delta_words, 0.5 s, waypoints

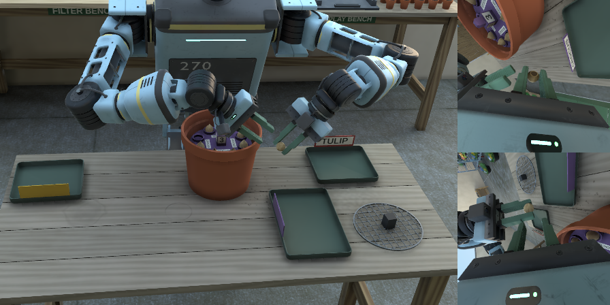R 130 774 1190, 78 62 9, -62 78 -7, 33. L 180 800 1178, -62 78 -9, 67 47 -57, 23. Base. Camera 1780, 3 58 82, 100 -5 0

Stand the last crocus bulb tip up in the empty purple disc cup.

R left 1 down 1 tipaway 0 L left 12 down 2 away 16 tipnear 35 cw 31 tipleft 11 close 2 B499500500
